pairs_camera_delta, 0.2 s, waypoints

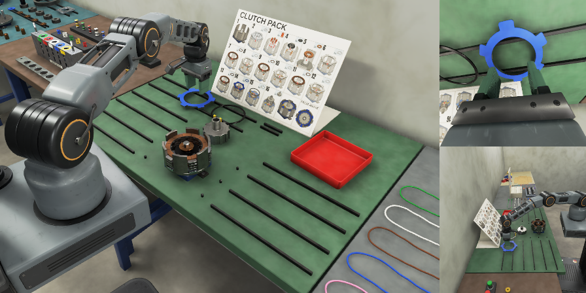R -77 -207 1300, 1 78 62, -74 -41 53, 52. Base. Camera 703, -1 -78 -62

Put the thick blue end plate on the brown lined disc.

position x=-4 y=+15 z=+10 rotation rx=+0.1 ry=-0.1 rz=-0.1 | base forward=+0 left=+0 turn_left=+0.0
